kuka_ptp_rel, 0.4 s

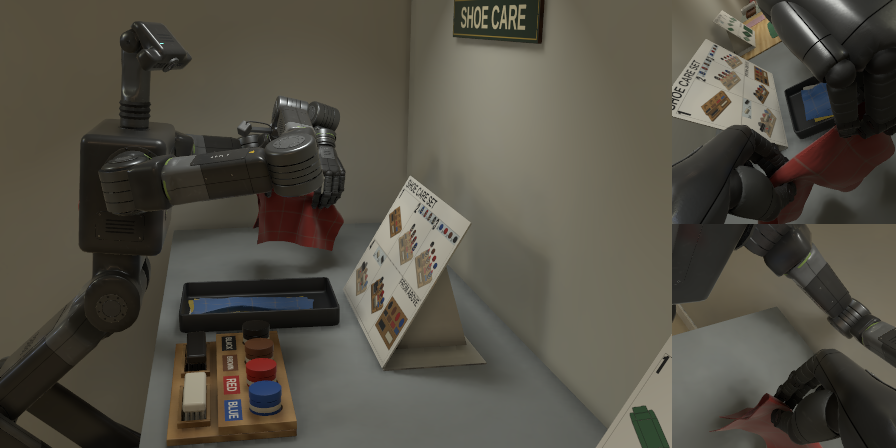R joints 104 21 -79 110 117 -63 -24, 309 77 211, 1 5 -100, -38 92 4, 0, tips 14 39 124, 21 54 126, 4 55 126, -12 49 122, -28 50 109. L joints 81 43 -57 103 105 -83 -17, 429 105 173, -16 -3 -99, -18 98 0, 0, tips 16 -42 123, 21 -57 125, 4 -55 125, -13 -52 122, -28 -54 109. Torso joints 236. Base. Camera 244 -1722 602, 12 96 -25, 99 -13 0

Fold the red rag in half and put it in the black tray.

R: PTP_REL {A1 -0.23, A2 -1.77, A3 2.29, A4 -5.58, A5 5.47, A6 -5.81, A7 -11.67}
L: PTP_REL {A1 0.25, A2 -1.91, A3 -1.09, A4 -5.59, A5 4.46, A6 -2.59, A7 -0.98}
